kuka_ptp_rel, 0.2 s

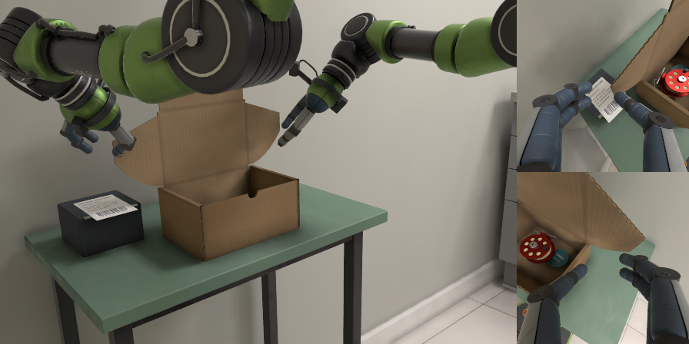R joints 16 -13 106 45 -89 30, 492 -213 169, 68 12 -73, 41 -88 23, 45, tips 0 -31 146, 12 32 147, -12 31 147. L joints 8 11 85 45 -102 11, 604 140 197, 59 -46 -67, -78 -54 -31, 31, tips 0 25 146, 12 -23 147, -12 -23 147. Torso joints 776. Base. Camera -166 586 387, 66 -70 -28, -74 -67 -4

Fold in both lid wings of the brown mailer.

R: PTP_REL {A1 3.81, A2 3.50, A3 -2.08, A4 0.20, A5 -4.97, A6 -6.31}
R: GRIP(38.3)
R: SET_thumb({thumb_x 0.0, thumb_y 1.6, thumb_z -2.0})
R: SET_index({index_x 0.0, index_y -0.5, index_z -1.4})
R: SET_middle({middle_x 0.0, middle_y -0.3, middle_z -1.4})
L: PTP_REL {A1 -2.60, A2 -0.96, A3 1.28, A4 0.14, A5 1.60, A6 2.10}
L: GRIP(31.3)
